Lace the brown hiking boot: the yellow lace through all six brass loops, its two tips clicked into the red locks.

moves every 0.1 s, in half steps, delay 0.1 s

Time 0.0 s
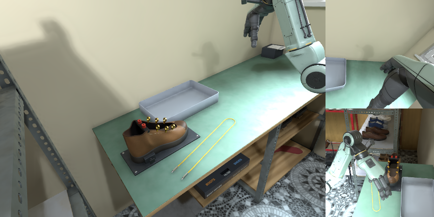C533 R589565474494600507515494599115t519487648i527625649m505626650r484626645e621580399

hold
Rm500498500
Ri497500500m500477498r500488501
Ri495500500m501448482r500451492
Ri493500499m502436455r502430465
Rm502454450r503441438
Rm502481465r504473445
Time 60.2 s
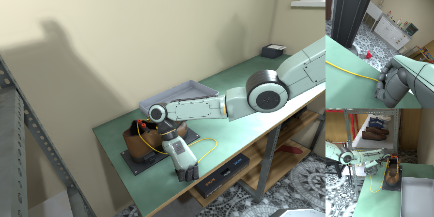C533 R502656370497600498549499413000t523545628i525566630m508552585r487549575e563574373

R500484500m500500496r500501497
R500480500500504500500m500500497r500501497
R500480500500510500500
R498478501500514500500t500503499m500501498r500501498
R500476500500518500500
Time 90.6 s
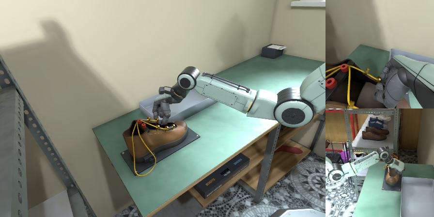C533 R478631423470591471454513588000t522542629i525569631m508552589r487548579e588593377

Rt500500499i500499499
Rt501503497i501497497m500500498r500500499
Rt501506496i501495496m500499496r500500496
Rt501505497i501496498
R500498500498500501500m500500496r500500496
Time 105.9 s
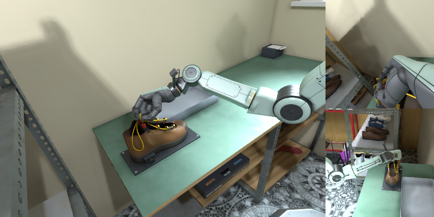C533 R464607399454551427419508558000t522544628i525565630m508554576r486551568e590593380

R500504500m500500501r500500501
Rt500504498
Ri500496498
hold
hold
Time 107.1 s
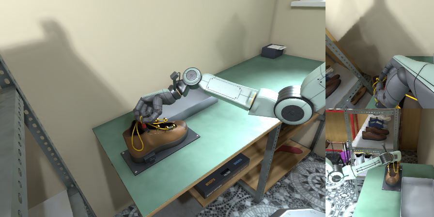C533 R464610398453551428419508558000t522543628i525565631m508554577r486552569e590594380

R500508500
R500508500m500500501
Rt501505498i501495498m499500500
R500506500499500498500t501506498i501494497m500500499r500500499
Rt501507497
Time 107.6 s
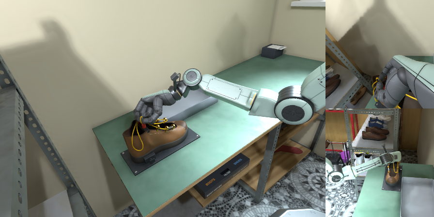C533 R464610398453551428419508558000t522543628i525565631m508554577r486552569e590594380

Rt501508497i502493496
Ri502492496
hold
R499504498
Rt501510496i501491495
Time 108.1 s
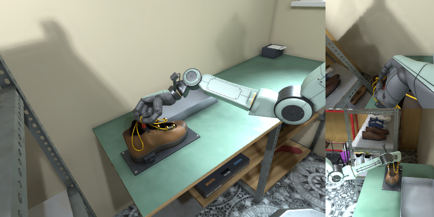C533 R464610398453551428419508558000t523544628i526564630m508554576r486552568e590594380

R499508498t501512495i501489494
R499510498t501512494
R499512498t501512494
R497516497
R497516497
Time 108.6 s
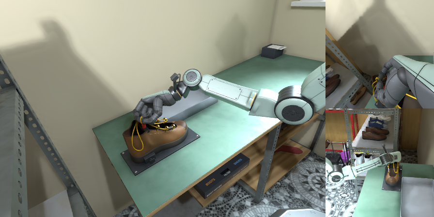C533 R464611398453551428419508558000t523544628i527564630m508554576r486552568e590594380

R497516497
hold
hold
hold
hold
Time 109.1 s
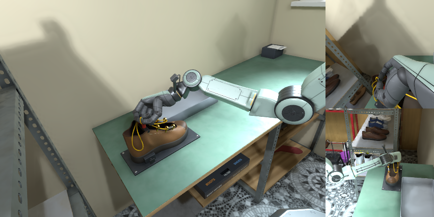C533 R464611398453551428419508558000t523544627i527564630m508553576r486552568e590594380

hold
R499512498
R499508498
R499504498500500500500
R500500500
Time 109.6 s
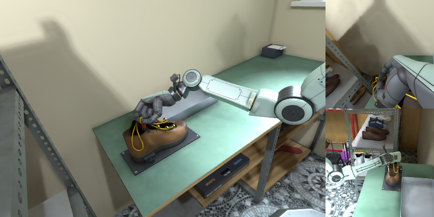C533 R464611398453551428419508558000t523545627i527564630m508554576r486552568e590594380

hold
hold
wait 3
R497502499t501510496i500490494m500500501r500500501
Rt501504498i500497497m500499506r500498505
R499502498t500496500i499507499m499501509r500497508
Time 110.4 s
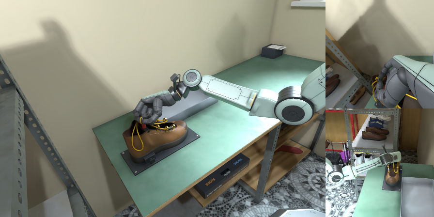C533 R464611398453551428419508558000t522544628i526564631m508554576r486552568e590594380

R500502500t500494501i499510500m500499508r500499507
Rt500493501i498510500m500500505r500499507
Rt500496501i499505501m500500504
Rm500500505
Ri500499500m500500506r500500501
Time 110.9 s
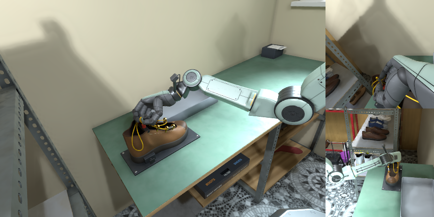C533 R464611398453551428419508558007t522538628i524575630m508553586r486549579e590594380

R499494498t500501500i500499500m500500505
R499488498t500501500
R499480498501500502500m500500499
R499476498
R501480497501498502500m500500498
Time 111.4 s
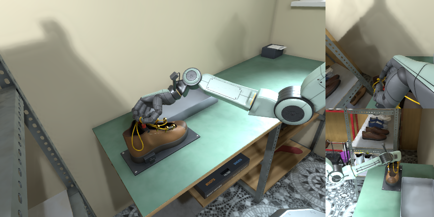C533 R464609398453551428419507558006t522538629i524575631m508553592r486549580e590594380

R499484498m500500498
R500492500499500503500
hold
R500500500500500500500
hold
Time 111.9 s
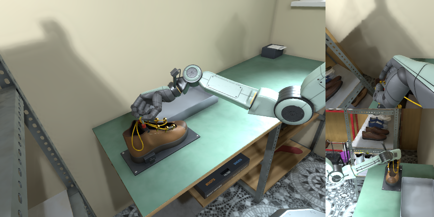C533 R464605398452550428419506558006t522538629i524575631m508553590r486549580e590594380

hold
hold
R499498503t500503500i500496500
R500496504t500504500i501495500
R500498504t500504500i501495500
R499502503t500503500i501495500
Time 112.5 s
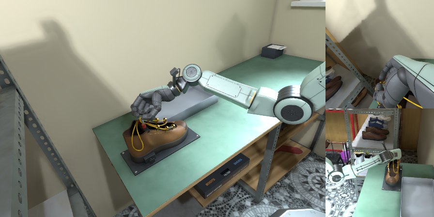C533 R464605398452551428419506558002t522541629i524572631m508552589r486549580e590593380

Rt500503500i500495500
Rt500503500i500495500
Rt500504500i500495500
Rt500504500i501495499
Rt500505500i501495499
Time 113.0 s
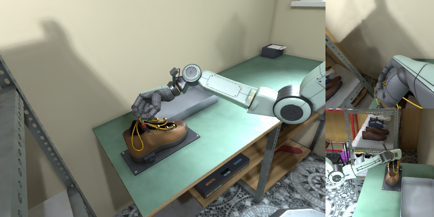C533 R464605398452550428419506558000t522545629i525564631m508552589r486549580e590593380

R500502500t500505499
R502504499t501504497i501495497
R502506499t500506496i501493496m500500497r500500498
R504508499t500505497i501495497r500500497
R504508499m500500497r500500497
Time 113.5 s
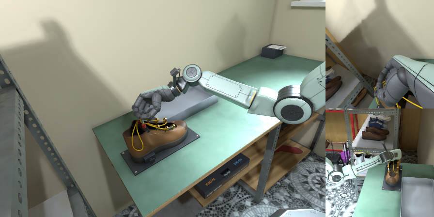C533 R464605398452550428419506558000t523546629i525563631m508553589r486549579e590593380

Rm500500498
R501508497
hold
hold
R500510500t500506497i501494497
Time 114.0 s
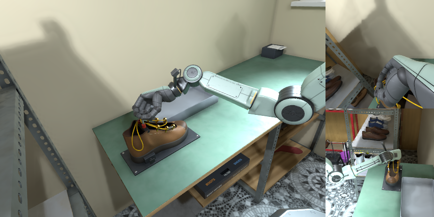C533 R464606398452550428419505558000t523546629i526563631m508553585r486549576e590594380

R500514500r500501499
R500516500t500507496i501493496m500500499
R500518500t500508496r500500499
R499518498i501492496m500500499r500500499
Rt500509496i501492496m500500499
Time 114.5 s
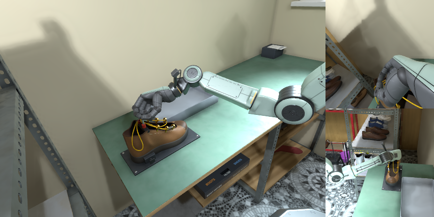C533 R464606399452550428419505558000t523546629i526563631m508553584r486549575e590594380

Ri501491495r500500499
Rt500510495m500500499r500500499
Ri500490495m500500499
Rt499508496i499493496
Rt500507497i500494497
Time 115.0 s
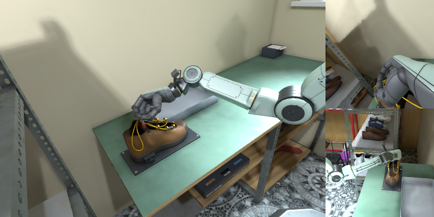C533 R464606399452550428419505558000t523546629i527562630m508553583r486549574e590594380

Ri501493497
Rt501509496i502492496
R501520497
R501522497
R501524497t500510495i500491495
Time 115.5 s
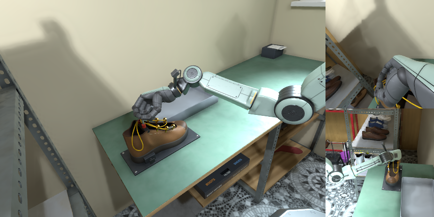C533 R464606399452550428419505558000t523546629i527562630m508553583r486549574e590594380

R499526496t500511495i500490495
R500528496r500500499
Rt501512494i502489494m500500499
Rt501513494
hold
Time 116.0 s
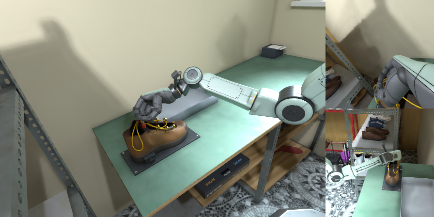C533 R464607398452550428419505558000t523546629i526562630m508553583r486549573e590594380

Rt500514493i500488493m500500499r500501499
hold
hold
R499520498t501515492i501487492m500500499r500500499
Ri502486492
Rt502516491i502486491
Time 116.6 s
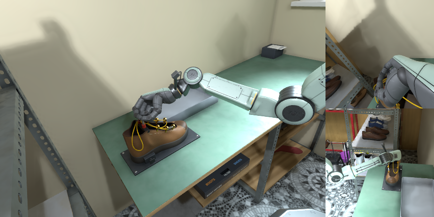C533 R464607398452550428419505558000t523547628i526562630m508553581r486550572e590594380

R499518498t502517491i503485491m500501499r500500499
R499512498
R502504499500500500500t502518490i503484490m500500499
R502498499m500500499
R500492500t502517491i503485491r500501499
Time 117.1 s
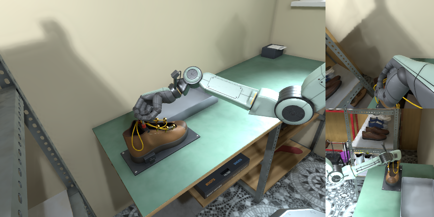C533 R464607398452551428419505558000t522547629i525562630m508553580r486550571e591594380

Rt502513493i502489493
Rt501511495i501491495m500500501r500500501
Rt502511494i502491494
Rt502512494i502490494m500500499r500500499
Rm500500498
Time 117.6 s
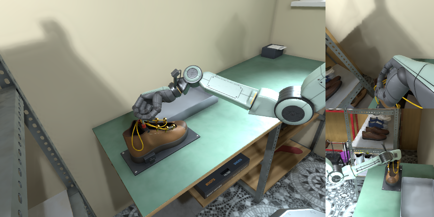C533 R464606398452551428419505558000t522547629i526561631m508553580r486550571e591594380

Rm500501497r500501497
hold
hold
Rt502511494i502490494
Rt502505496i501497496m500499503r500499503
Rt501495499i499508499m500500507r500499506
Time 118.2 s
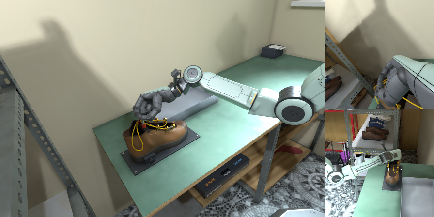C533 R464606398452550428419505558000t522547629i525561631m508554577r486551568e591594380

Rt500490500i497514500m500497510r500497510
Rt501489501i498514501m499499509r500498508
Rt500493501i499508501m499499505r500499506
Rt500498500i500502500m500500503
Rm500500502r500500501
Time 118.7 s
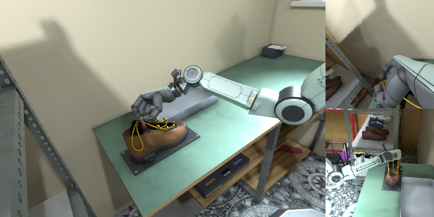C533 R464606398452550428419505558008t522537629i524576631m508552588r487548579e591594380

hold
R501498502
R505496507
R510494516
R517492524502500499500
R519490527507502495500
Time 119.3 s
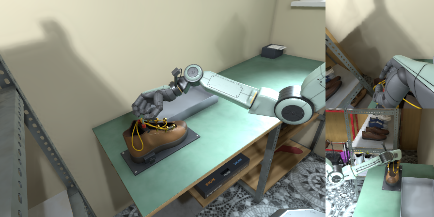C533 R465605400452551428419505558008t522537629i524576631m508552590r487549580e591594381

R518494525514504491500
R516496522521506488500
R516500522526506484500
R515500522527506481500
R514498520524506483500
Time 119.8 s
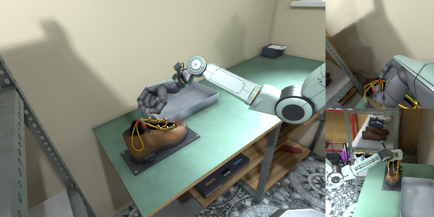C533 R471605407454565439422503562008t522537629i524576631m508552590r487549580e592594381

R513498517519506487500
R509500512514504491500
R504502505509500495500
R501500502506500498500
hold
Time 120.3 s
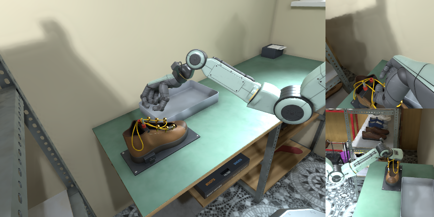C533 R474605412460578453425501566008t522537629i524576631m508552590r487549580e590594380

hold
hold
R500500500
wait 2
R504504499499502498500i500499500
R509512497501504497500
R518524496504508494500
R526534495507512491500
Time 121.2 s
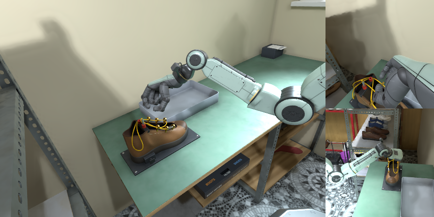C533 R475606412460580454426501567008t522537629i524576631m508552590r487549580e591594379

R535544491510518488500
R541554489512520485500
R538552488512520485500
R534548489510518486500
R525542493507512489500
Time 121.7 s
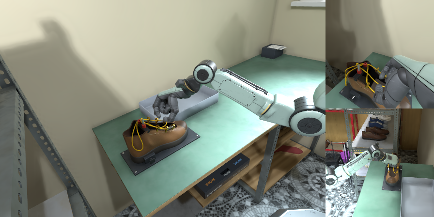C533 R484619410464588468438503578008t522537629i524576631m508552590r487549580e599600371

R513534495504508494500
R505530496
R499526496
R497522499
R497518499
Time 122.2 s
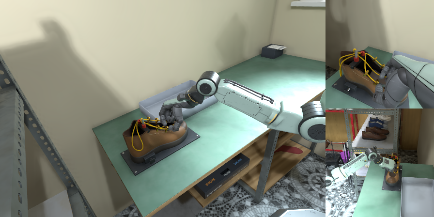C533 R488629409466590474444503583008t522537629i524576631m508552590r487549580e603602367

R497510499
hold
hold
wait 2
R503498501502502499500t500503500i500496500
Rt500504500i500495500
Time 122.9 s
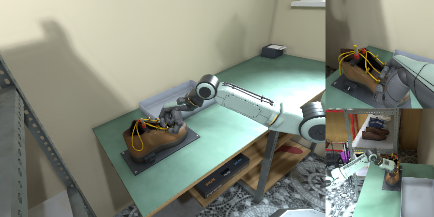C533 R487631409466590474444503583008t522537629i524576631m508552590r487549580e603603367

Rt500504500i501495500
R499502498i501495500
Rt500503500i501495500
Rt500503500i500495500
Rt500504500i500495500
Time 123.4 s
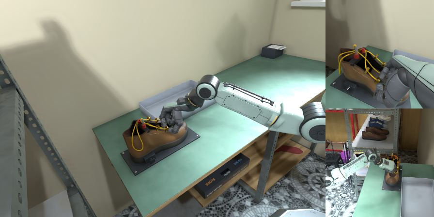C533 R488631409466591475444502583000t522541629i525568631m508552590r487549580e603603367

Rt500500499i500499499
Rt501502498i501497498m500500499r500500499
Rt501505496i501495496m500500496r500500496
R501498502498502501500t501507496i501494496
R501498504496504501500i501495497m500500496r500500496
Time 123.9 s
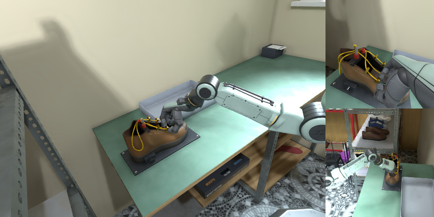C533 R488631409466591475444502583000t522543628i525565630m508552588r487549578e603603367

R502496506493508505500t501507498i501494498m500500496r500500497
R505494507490510508500m500500496r500500497
R507498508492514507500t501505498i501495498m500500496r500501497
R508502510494516507500t501504499i501496499m500500496r500501497
R509504507496512506500t500503499i500497499m500500496r500501497
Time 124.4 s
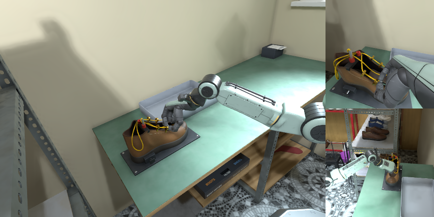C533 R488630410460587472452505587000t522543628i525565630m508552582r487549573e605603367

R509506507497508503500m500501497r500501498
R508508505500504500500m500501499
R508508505
hold
hold
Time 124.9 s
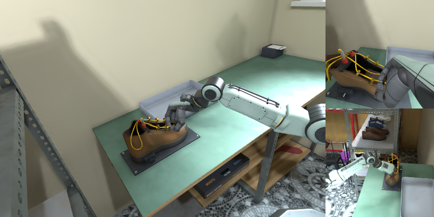C533 R490632412456586473457506590000t522543629i525565631m508553578r487550570e608604366

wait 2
R498502501t500502499i500499499
R500500500t500499500i500501500
hold
Rt500499500
Rt500499500i500501500
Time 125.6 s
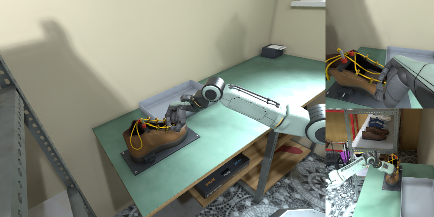C533 R491632412456586474457506590000t522542629i525566631m508553578r487550570e608604366

Rt500498500i500502500
Rt500494500i499507500m500500502r500499502
R500498500501500497500i499509500m500499506r500499505
R497498499504500494500t501497500i499506500m500500507r500499507
R494498496507498491500t501501500m500500507r500499506
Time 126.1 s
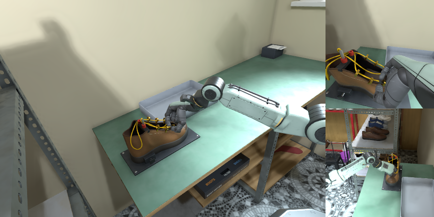C533 R491632413457587474457506590008t522536629i524574631m508552582r487549573e607604366

R493498492510498488500m500500505r500499505
R493496492513496483500m500500503
R492494490514496480500m500500502
R491494493513496483500
R493498492512496485500m500500501
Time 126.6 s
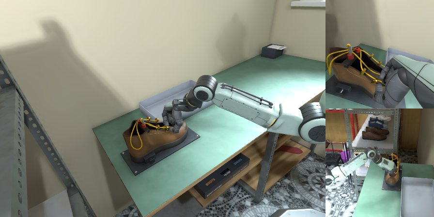C533 R489631411471594483455502589007t522538629i524575631m508552589r487548579e601602366

R494498496508498488500
R497498497
R499498498501500497500
hold
R500500500
